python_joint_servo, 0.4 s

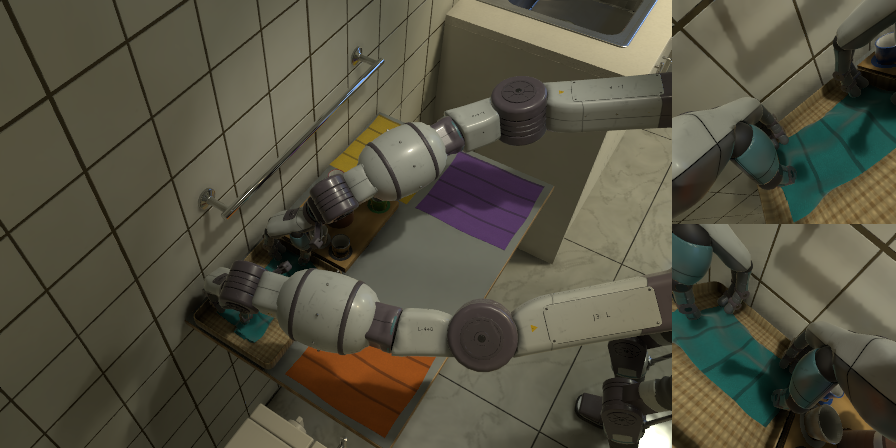R joints 104 -5 -94 42 -127 58 -118, 959 186 32, -3 2 -100, 100 -3 -3, 41, tips 22 27 153, 30 88 155, 6 89 154. L joints 93 26 -46 33 67 -57 -28, 1018 367 33, -3 1 -100, -92 39 4, 42, tips 22 -26 153, 30 -88 155, 6 -89 155. Torso joints 445. Base. Camera 507 987 1278, 24 -58 -78, -94 -35 -2
right.servo_j([1.821, -0.087, -1.636, 0.731, -2.210, 1.007, -2.067])
right.gripper.move(0.041)
right.move_thumb(0.022, 0.027, 0.153)
right.move_index(0.030, 0.088, 0.155)
right.move_middle(0.006, 0.089, 0.154)
left.servo_j([1.625, 0.446, -0.801, 0.570, 1.166, -0.995, -0.494])
left.gripper.move(0.042)
left.move_thumb(0.022, -0.026, 0.153)
left.move_index(0.030, -0.088, 0.155)
left.move_middle(0.006, -0.089, 0.155)
torso.move(0.445)
base.move(0.000, 0.000, 0.000)

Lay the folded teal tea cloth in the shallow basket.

right.servo_j([1.818, -0.090, -1.638, 0.726, -2.212, 1.002, -2.066])
right.gripper.move(0.040)
right.move_index(0.030, 0.088, 0.154)
left.servo_j([1.622, 0.444, -0.800, 0.568, 1.165, -0.990, -0.497])
left.gripper.move(0.039)
left.move_thumb(0.022, -0.028, 0.153)
left.move_index(0.030, -0.088, 0.154)
left.move_middle(0.006, -0.088, 0.155)
